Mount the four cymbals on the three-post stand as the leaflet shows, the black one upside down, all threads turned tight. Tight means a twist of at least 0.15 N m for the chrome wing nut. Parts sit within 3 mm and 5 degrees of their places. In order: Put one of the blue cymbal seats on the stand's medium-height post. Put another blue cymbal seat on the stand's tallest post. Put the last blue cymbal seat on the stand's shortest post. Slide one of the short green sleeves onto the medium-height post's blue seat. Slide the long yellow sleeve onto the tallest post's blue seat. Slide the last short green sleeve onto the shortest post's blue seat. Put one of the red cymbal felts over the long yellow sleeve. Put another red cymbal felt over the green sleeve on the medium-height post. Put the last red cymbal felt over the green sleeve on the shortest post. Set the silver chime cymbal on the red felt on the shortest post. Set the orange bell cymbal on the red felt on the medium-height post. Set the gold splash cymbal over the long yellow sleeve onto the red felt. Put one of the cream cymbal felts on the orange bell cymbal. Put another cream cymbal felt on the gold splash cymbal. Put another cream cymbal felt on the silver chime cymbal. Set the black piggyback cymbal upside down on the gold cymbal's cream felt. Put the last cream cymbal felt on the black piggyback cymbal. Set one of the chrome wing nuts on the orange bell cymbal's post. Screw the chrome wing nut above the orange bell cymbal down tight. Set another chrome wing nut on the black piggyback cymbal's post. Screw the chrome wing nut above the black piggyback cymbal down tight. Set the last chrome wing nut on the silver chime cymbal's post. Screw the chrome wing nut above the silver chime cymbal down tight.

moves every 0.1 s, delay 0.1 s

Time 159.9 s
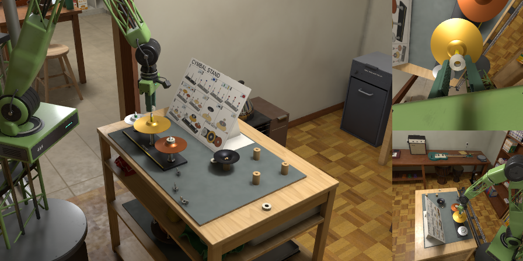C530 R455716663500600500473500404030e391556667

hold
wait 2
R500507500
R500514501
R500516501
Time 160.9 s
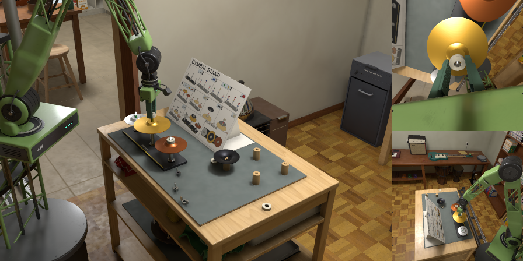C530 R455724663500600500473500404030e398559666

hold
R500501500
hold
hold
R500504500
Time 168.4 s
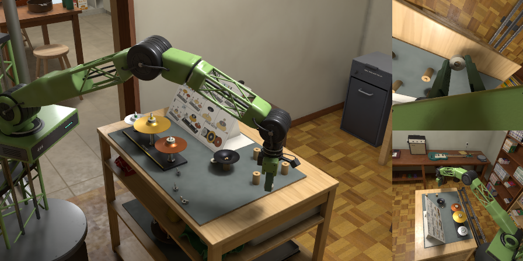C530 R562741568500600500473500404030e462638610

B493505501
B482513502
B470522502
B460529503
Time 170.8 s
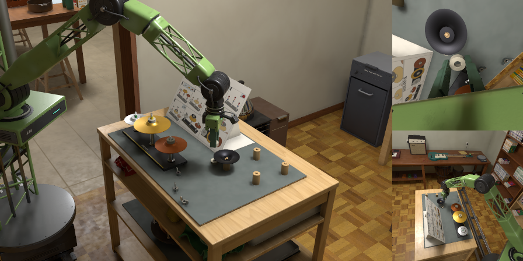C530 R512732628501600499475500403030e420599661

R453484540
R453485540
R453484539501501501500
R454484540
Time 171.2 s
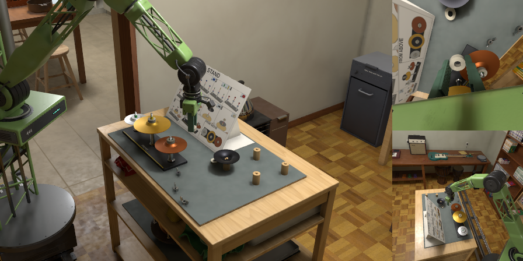C530 R491725646501600500474500403030e406582672

R454485539
R454485540
R454485540
R454491540
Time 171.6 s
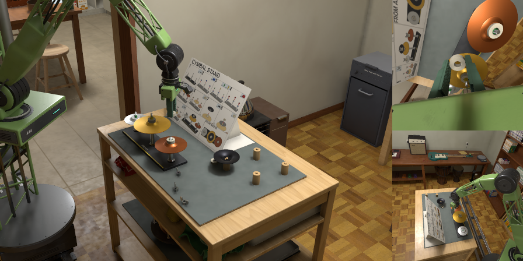C530 R470718663501600500474500403030e391569682

R454501539
R455514538
R457523536
R460526534
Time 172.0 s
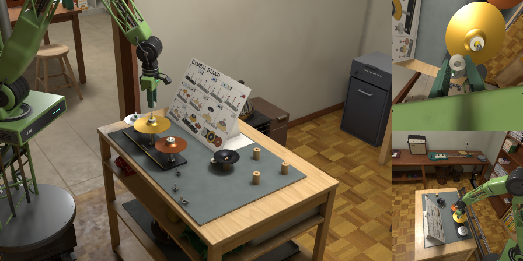C530 R450721680500600500474500403030e383563691

R463523532
R473517524500501500500
R483511515
R491506507
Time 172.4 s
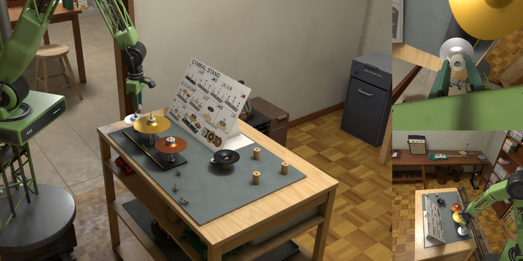C530 R435730692500600500473500404030e384563696

hold
hold
hold
hold
hold
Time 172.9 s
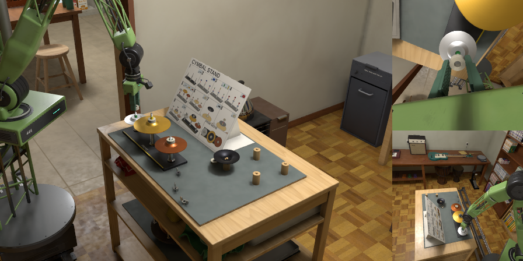C530 R434731693500600500473500404030e384563697

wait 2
R500507500
R500514500
R500517500
R500515499
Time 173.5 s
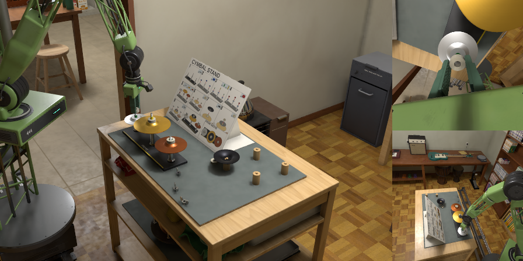C530 R434736693500600500473500404030e388566696

R500512500
R500508500
hold
R500501500
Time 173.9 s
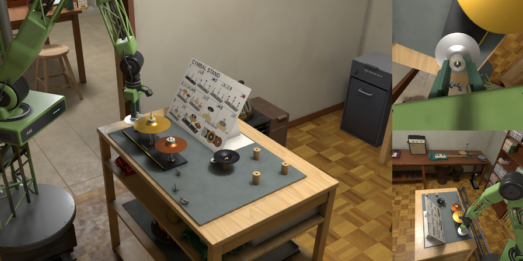C530 R434739693500600500473500404030e392568696

hold
hold
R500502500
R500504500
R500504500
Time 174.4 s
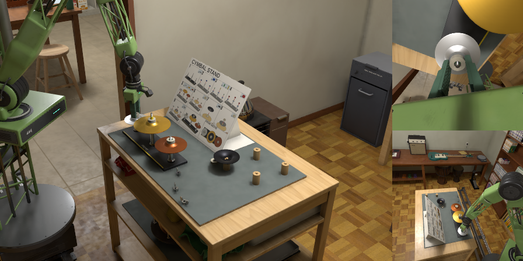C530 R434740693500600500473500404030e393569696

R500502500500500500510
R500500500500500500509
hold
hold
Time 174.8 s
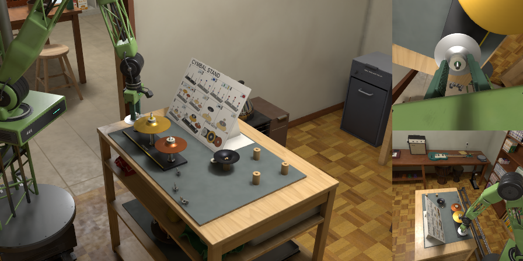C530 R434741693500600500473500404040e393569696

hold
hold
R500490500
R502478499500500500540
R508465493500500500540
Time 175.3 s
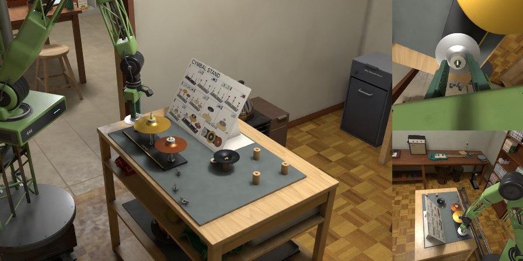C530 R434736693500600500473500404042e389566696

R519459486500500500540
R529459478500500500540
R538464472500501500537
R543469469
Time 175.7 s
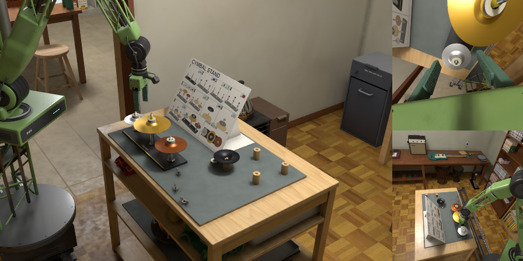C530 R446718684500600500473500404095e380561692

R544475467
R546493466
R548510464500501500500
R549520465
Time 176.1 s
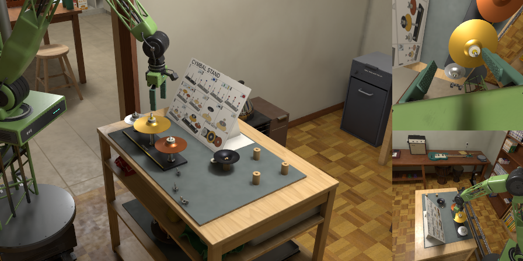C530 R467714669500600501472500404104e389567685

R547522465
R547522465
R547523464499501499500
R547523465
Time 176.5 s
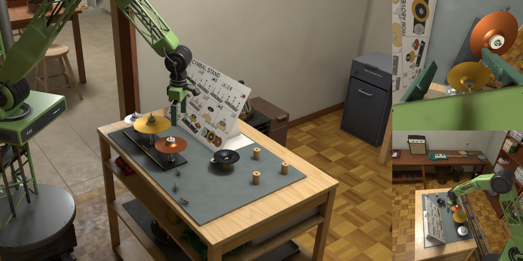C530 R485722655499600501471500404104e402578677

R548523465
R548523465500501500500
R547522466
R545522467
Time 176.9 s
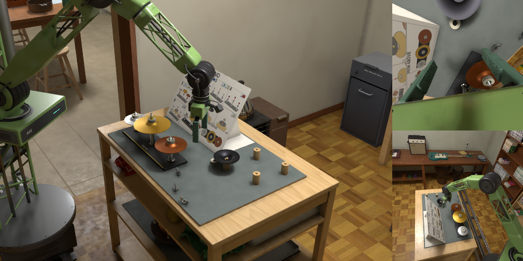C530 R509733638499600501470500405104e422599665

R541520470
R531515478
R520510486499501499500
R510505493
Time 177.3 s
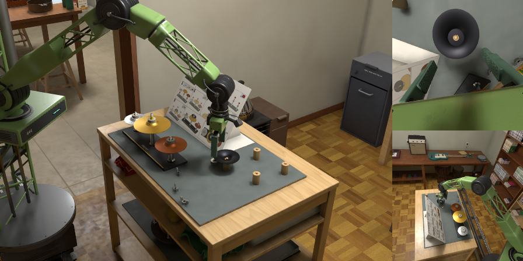C530 R523739628499600500469500405104e431613659

hold
hold
R500500500
hold
hold
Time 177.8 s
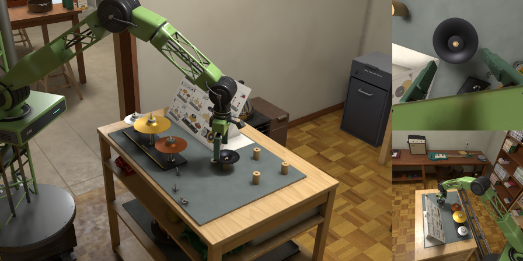C530 R524739627500600500469500405104e431614658

hold
R500507500
R500514500
R501517499
R503514498
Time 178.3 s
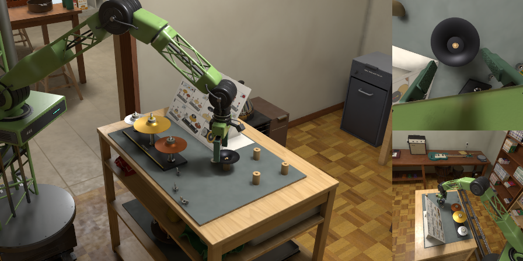C530 R524744627500600500469500405104e433616658

R508508497
R511503497
R511501497
R510500497
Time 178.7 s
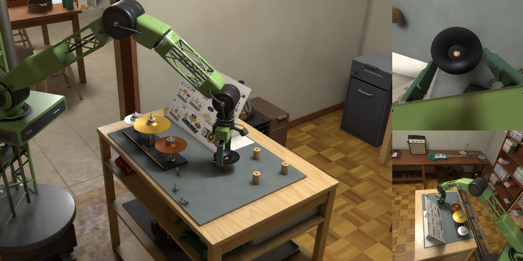C530 R528747626500600500469500405104e436621657

R507499498
R502500499
hold
R500500500500500500488
hold
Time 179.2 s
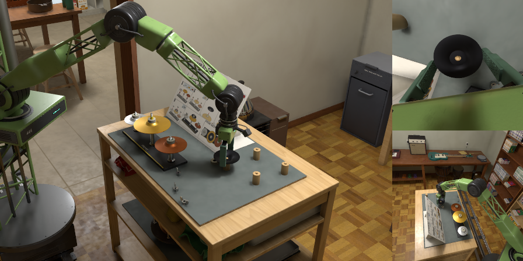C530 R529747625500600500469500405104e437622657

R501500500
hold
hold
hold
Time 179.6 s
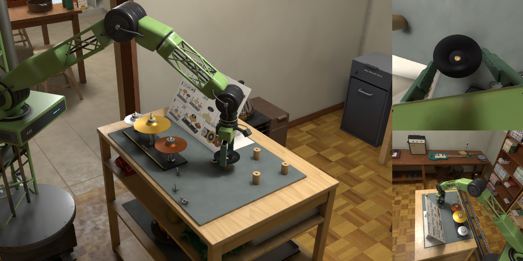C530 R530746625500600500469500405100e437622657

hold
hold
R500500499
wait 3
R501491500
R500481500
R494473503
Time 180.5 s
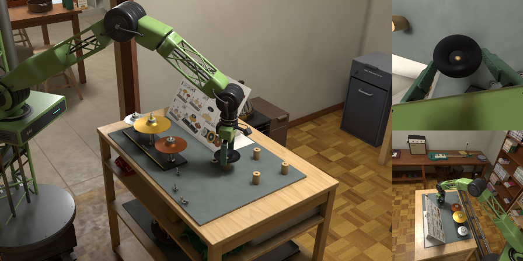C530 R530744625500600500469500405100e436622657

R485472507
R471474515501499501500
R458478522501499502500
R450479525501499502500
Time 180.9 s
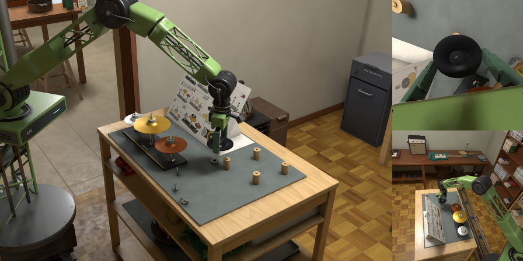C530 R520733630499600500470500405100e429610659

R448478526501499502500
R448478527501499503500
R448479527
R447479527501499503500
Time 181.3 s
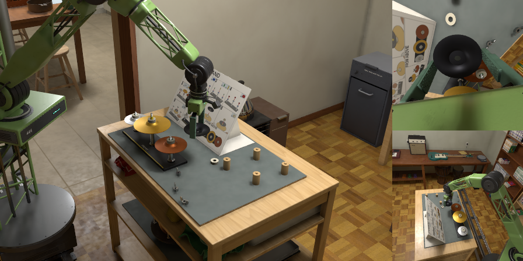C530 R495723643496600501471500404100e411587668

R447478527
R448478527501499503500
R448479526
R450486526501500502500
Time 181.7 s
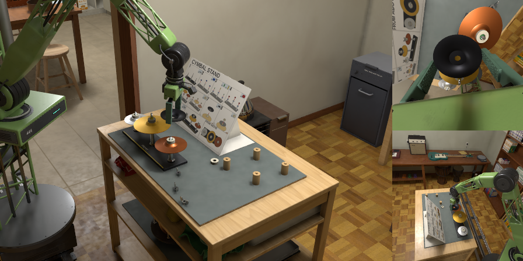C530 R474714653494600502473500404100e398575674

R454493524501499502500
R466499518
R478503511500500502500
R489504505
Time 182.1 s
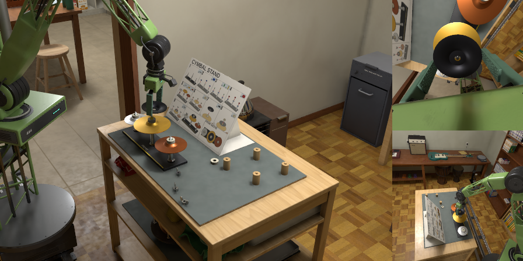C530 R456712662491600502473500404100e384565681

R497501502
hold
R500500500
hold
hold
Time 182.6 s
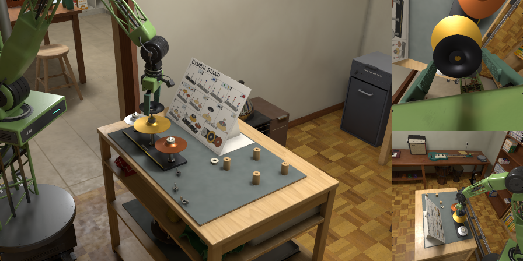C530 R455713663491600502473500404100e384565681

hold
R500503500
R500507501
R500510500
R500511500
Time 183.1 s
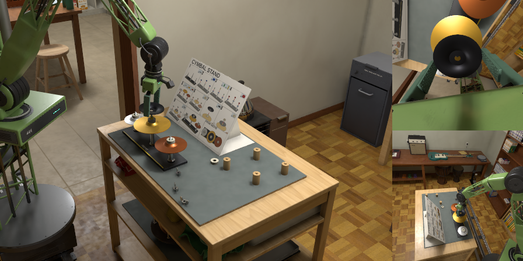C530 R455715663491600502473500404100e386566680

R501511500
R501509500
R499507500
R499506500
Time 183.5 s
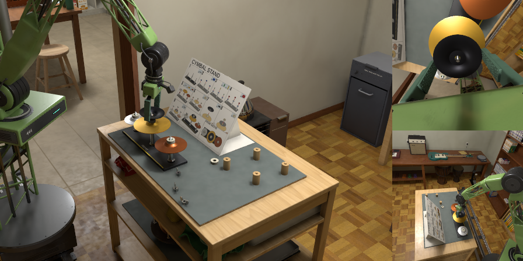C530 R455720663491600502473500404100e389568680

R500505500
R500503500
R500501500
hold
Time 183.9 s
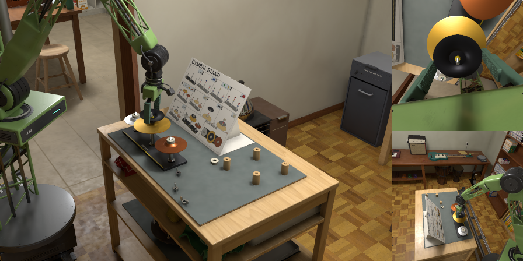C530 R455721663491600502473500404100e390569679

R500500500
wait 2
R500502500499500497500
R500504500498500494500
R499503500498500494500
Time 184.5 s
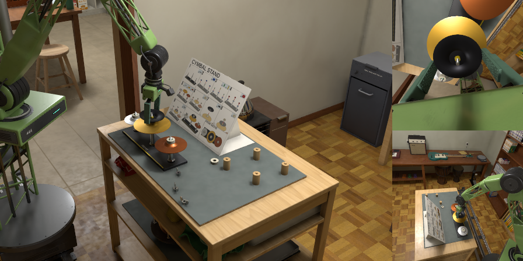C530 R455722663494600501473500404100e389568680

R500501500499500495510
hold
hold
hold
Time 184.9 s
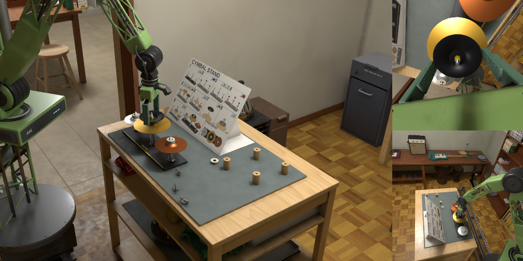C530 R455723663500600500473500404104e388567680

R500500500
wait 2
R500489500
R503479499500500500460
R515479493500500500460
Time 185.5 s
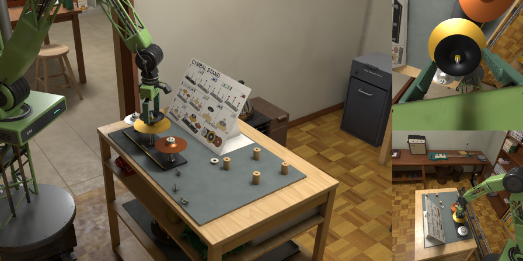C530 R455718663500600500473500404101e385565681

R531488486500500500460
R545502480500500500460
R552514477500500500468
R555523476
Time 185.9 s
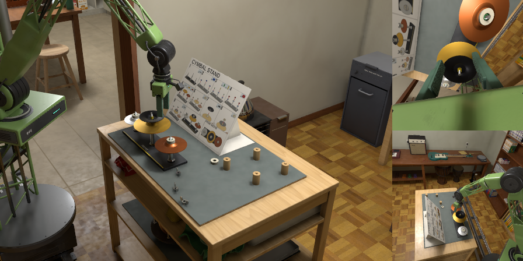C530 R473718655499600500473500404047e395573676

R554524476
R552527477
R550533478
R546539479
